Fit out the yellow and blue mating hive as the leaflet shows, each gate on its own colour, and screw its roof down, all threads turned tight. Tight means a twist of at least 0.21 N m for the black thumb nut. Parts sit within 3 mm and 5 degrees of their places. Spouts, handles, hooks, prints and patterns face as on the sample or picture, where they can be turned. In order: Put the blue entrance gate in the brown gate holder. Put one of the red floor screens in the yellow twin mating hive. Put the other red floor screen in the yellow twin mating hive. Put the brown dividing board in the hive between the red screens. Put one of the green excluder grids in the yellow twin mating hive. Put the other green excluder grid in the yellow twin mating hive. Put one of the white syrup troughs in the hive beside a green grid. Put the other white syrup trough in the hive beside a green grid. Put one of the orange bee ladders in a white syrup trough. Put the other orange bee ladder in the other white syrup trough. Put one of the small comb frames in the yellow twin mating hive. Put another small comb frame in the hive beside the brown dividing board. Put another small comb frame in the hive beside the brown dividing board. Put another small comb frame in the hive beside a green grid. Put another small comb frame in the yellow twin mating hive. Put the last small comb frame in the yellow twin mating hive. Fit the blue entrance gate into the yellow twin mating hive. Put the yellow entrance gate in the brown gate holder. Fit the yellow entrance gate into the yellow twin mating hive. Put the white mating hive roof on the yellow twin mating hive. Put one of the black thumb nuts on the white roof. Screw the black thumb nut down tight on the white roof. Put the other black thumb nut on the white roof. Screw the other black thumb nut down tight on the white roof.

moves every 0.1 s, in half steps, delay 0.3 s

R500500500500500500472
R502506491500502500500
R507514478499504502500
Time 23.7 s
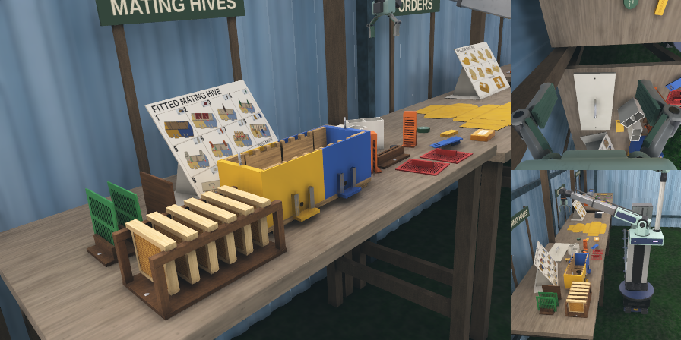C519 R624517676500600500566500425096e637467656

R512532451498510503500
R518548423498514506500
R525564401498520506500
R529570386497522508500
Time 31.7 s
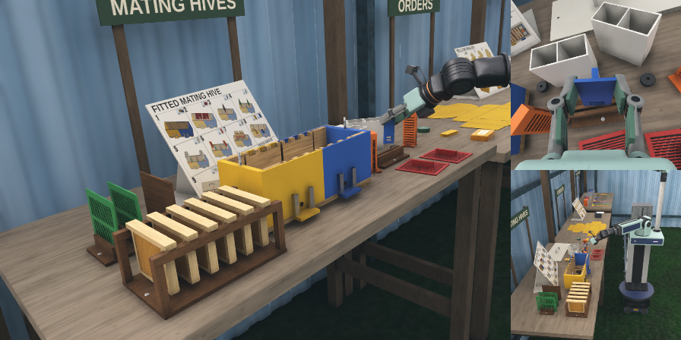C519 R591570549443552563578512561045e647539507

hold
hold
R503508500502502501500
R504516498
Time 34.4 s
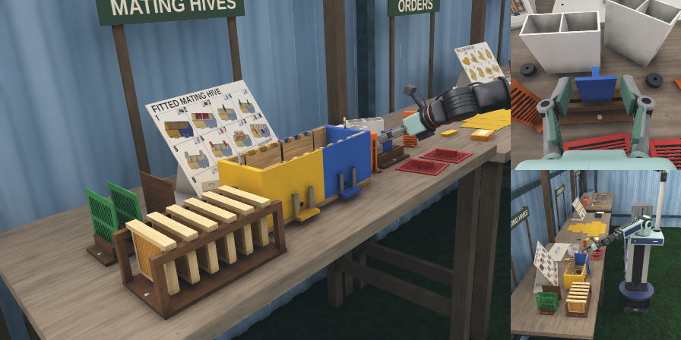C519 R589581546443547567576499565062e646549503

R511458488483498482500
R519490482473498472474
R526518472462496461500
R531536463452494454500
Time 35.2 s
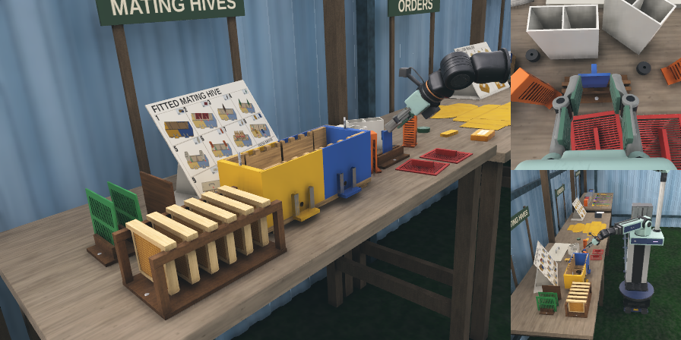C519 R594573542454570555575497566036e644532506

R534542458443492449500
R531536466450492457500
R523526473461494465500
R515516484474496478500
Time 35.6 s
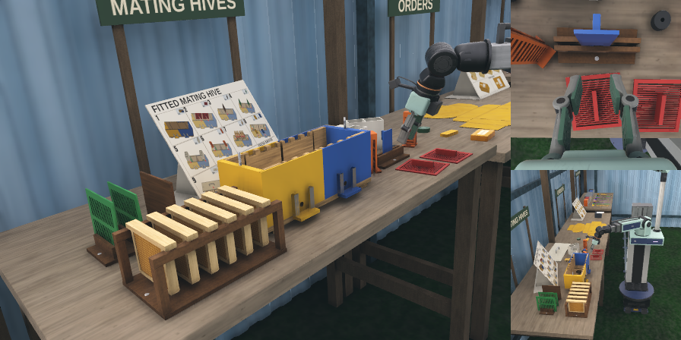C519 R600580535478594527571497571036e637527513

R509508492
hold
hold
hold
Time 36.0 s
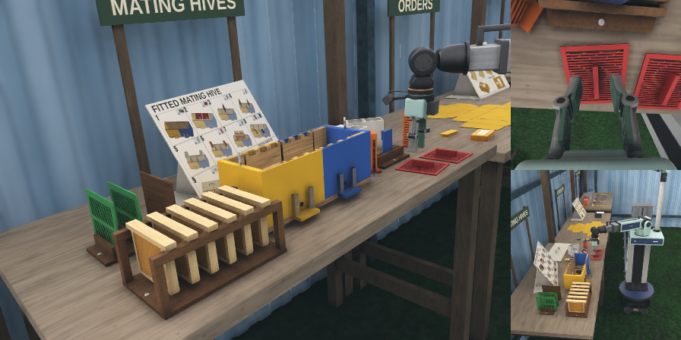C519 R604585530498600502567500574036e629528521

hold
R506512495
R511526488
R516542485
R515548486
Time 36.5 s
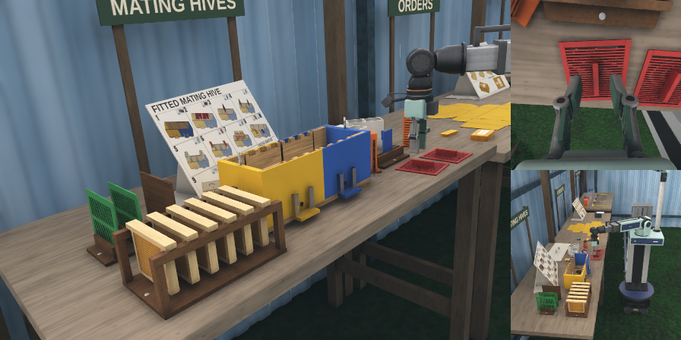C519 R605586529500600500567500574036e629529522

R510544490
R505536494
R502522497
hold
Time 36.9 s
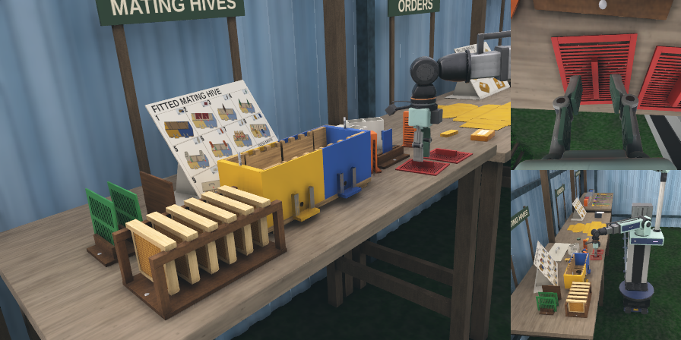C519 R607592527500600500567500574036e631533520

hold
R500500500500500500464
hold
hold
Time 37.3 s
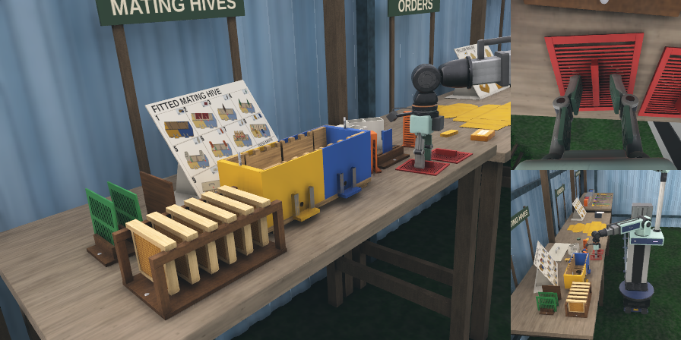C519 R608596527500600500567500574036e632537519

hold
hold
hold
hold
hold
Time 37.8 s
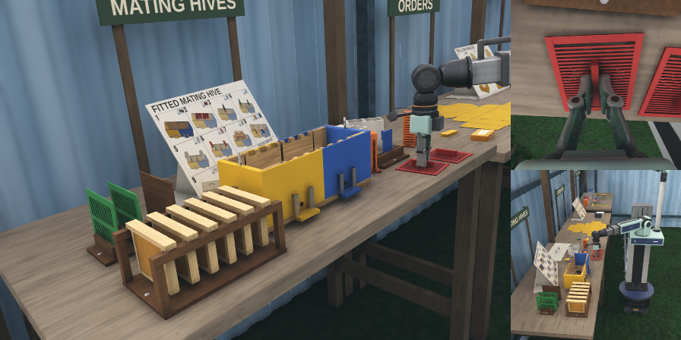C519 R608596527500600500567500574007e632537520

R500484500
R496462499
R485426494
R470398487500502500500
R454380478
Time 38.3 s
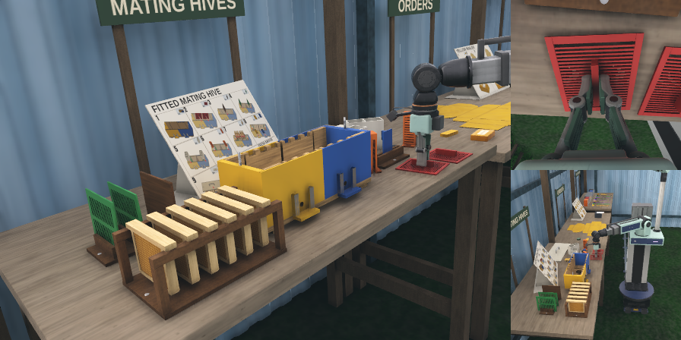C519 R607594527500600500567500574007e632537520

R443376472
R431380465500502500500
R419388461
R404404455500504500500
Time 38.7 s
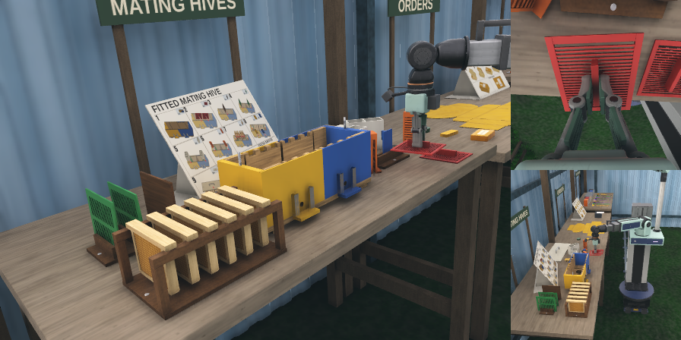C519 R601575524500600500568500574007e626520517

R393418449
R384430445498504499500
R382436443500504500500
R390450447500504500500
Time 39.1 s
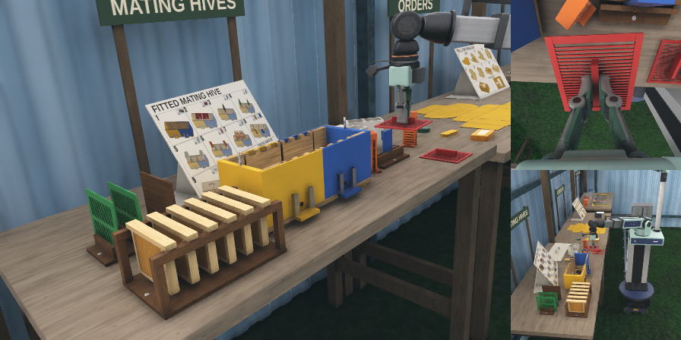C519 R589560518500600501569500573007e616509513

R397462450500504500500
R396478449
R386490446500504500500
R376502441
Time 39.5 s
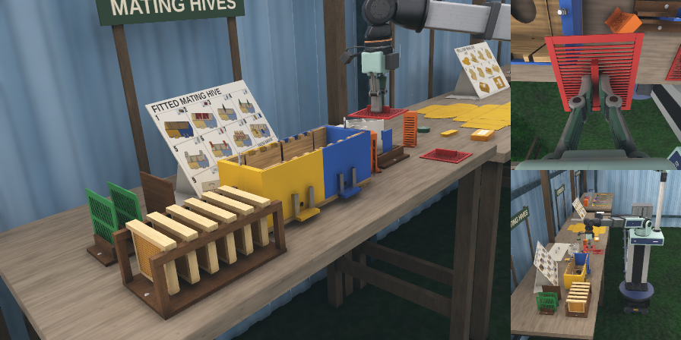C519 R570550508500600501570499571007e596499506

R370508439499504502500
R370514436499504502500
R370520436499504502500
R370524436500504500500
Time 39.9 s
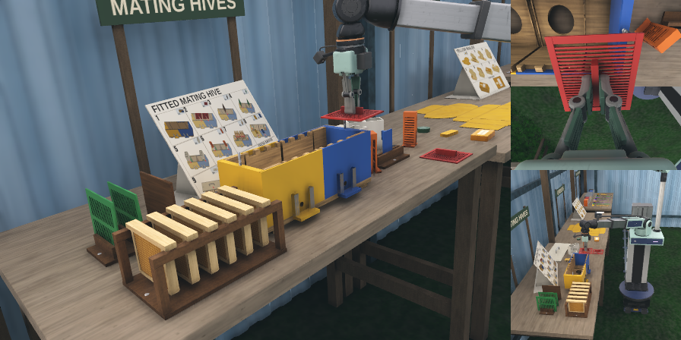C519 R551548499501600501572499570007e578496498

R372524438500504500500
R372524440500504500500
R379524441499504502500
R401520452
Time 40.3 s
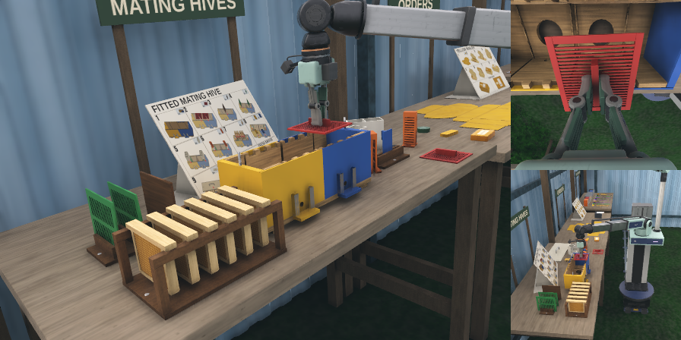C519 R529551489501600500573499568007e556498489

R428512466
R460506480
hold
hold
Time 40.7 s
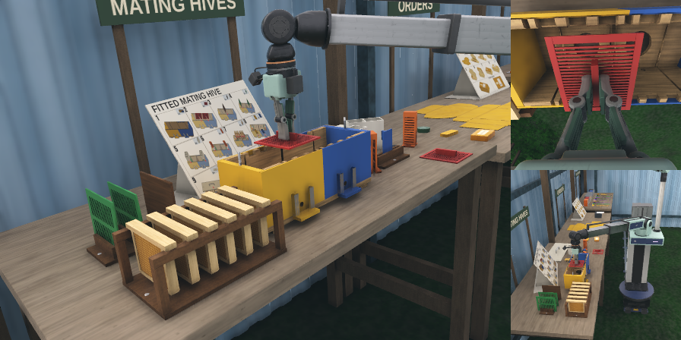C519 R509555479500600500575500566007e533502480

hold
hold
R503512500500502500500
R504522501
R504530501
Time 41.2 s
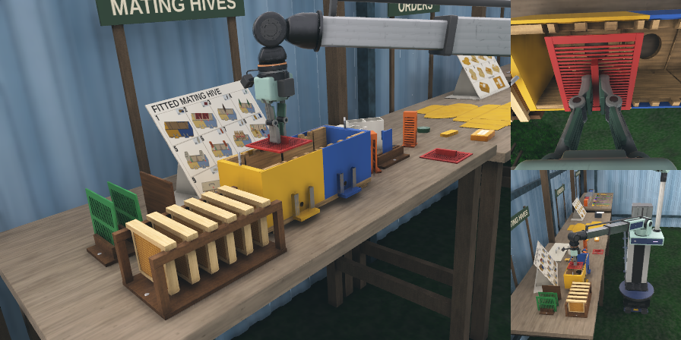C519 R507556477500600500575500566007e531502479

R504532501
R502542501
R500556500
R500576500
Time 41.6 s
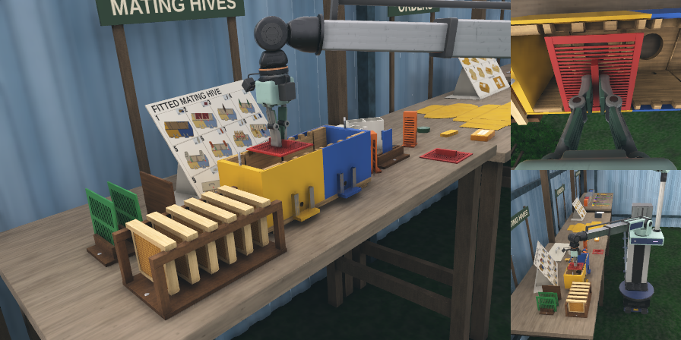C519 R507559478500600500575500566007e532505479

R500590500
R501598498
R500598500
R500588500
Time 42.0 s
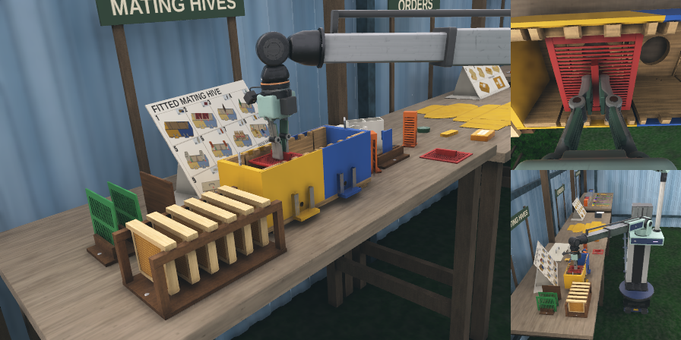C519 R507567478500600500575500566007e532512479

R500574500
R500552500
R500534500
R500518500
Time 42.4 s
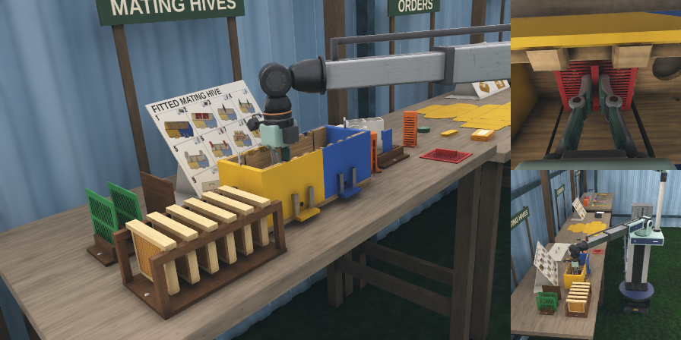C519 R507583478500600500575500566007e532527479

hold
hold
hold
hold
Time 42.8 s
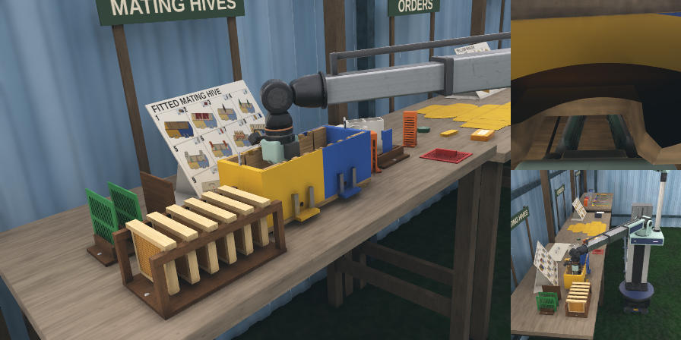C519 R507591478500600500575500566007e532533479

R500502500500500500515
hold
hold
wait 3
R500490500
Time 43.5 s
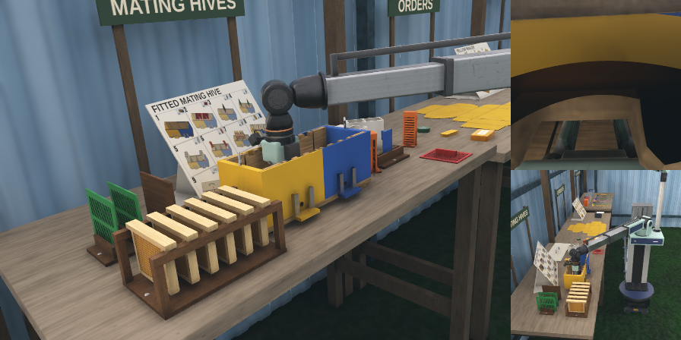C519 R507591478500600500575500566023e533533479

R500474500
R507444500
R517412500500498500500
R536390502500496500514
R553380503500492500500
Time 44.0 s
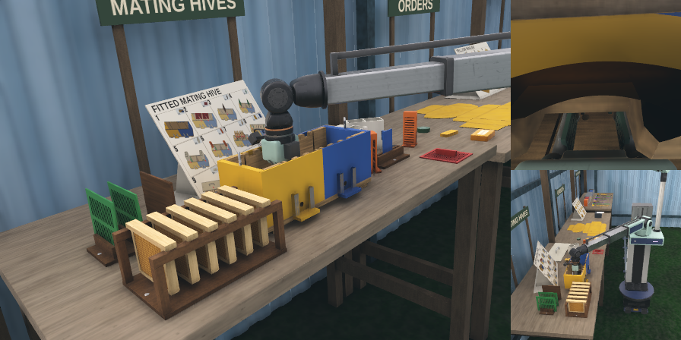C519 R507590478500600500575500566022e533532479

R565384504500492500500
R562396504500492500500
R562422504500492500500
R566454505501490498500
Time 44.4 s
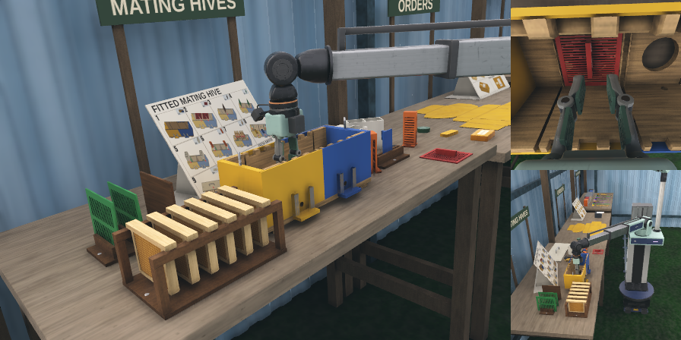C519 R512573478499600500574500567036e537518479

R584478506501488498500
R608492507501486498500
R625498507500484500500
R630502508500484500500
